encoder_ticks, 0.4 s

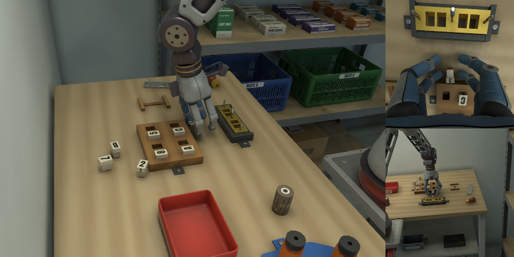R joints 37 32 114 -13 46 -121, 645 -305 823, -25 -2 -97, -8 100 0, 33, tips 18 -25 147, 18 25 147, -18 25 147, -18 -25 147. Torso joints 333. Base. Camera 913 366 1299, -29 -77 -57, -95 31 6
2466,2407,3345,1897,2576,670,33,18,-25,147,18,25,147,-18,25,147,-18,-25,147,333,0,0,2048

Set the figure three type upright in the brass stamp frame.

2466,2407,3347,1896,2574,671,21,18,-17,147,18,18,147,-18,17,147,-18,-17,147,333,0,0,2048
